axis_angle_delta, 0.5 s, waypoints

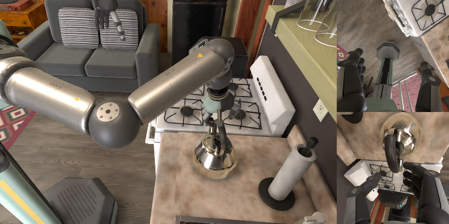R 568 -583 1097, 36 4 -93, -66 72 -23, 50, tips 0 -36 145, 23 31 147, 0 32 147, -23 32 147. L 480 -77 1278, 0 0 -100, 0 -100 0, 126, tips 0 76 145, 23 -74 147, 0 -74 147, -23 -74 147. Camera 52 -863 1640, 50 53 -68, 73 -68 0

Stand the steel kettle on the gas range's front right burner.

right position: 0.2 -0.6 -0.3; rotation: -0.27 0.57 0.78 8.6; gripper: 4.8; thumb: 0.0 0.2 0.0; index: 0.0 0.0 0.0; middle: 0.0 0.0 0.0; ring: 0.0 0.0 0.0
left position: -0.1 0.1 0.0
